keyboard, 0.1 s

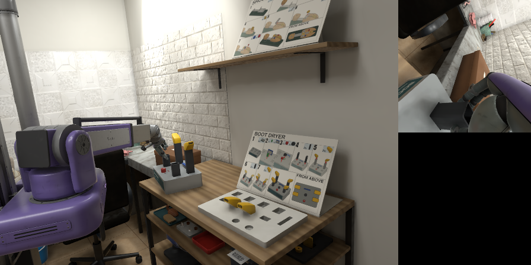R -231 401 1454, 43 88 20, -39 -2 92, 30, tips 15 24 122, 24 70 123, 6 69 123, -8 29 65, -17 31 57. Camera 529, -2 19 98, 100 9 0

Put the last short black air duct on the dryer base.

> z17 thumb 0 -3 0 index 0 4 0 middle 0 4 0 ring 0 0 4 little 0 0 5
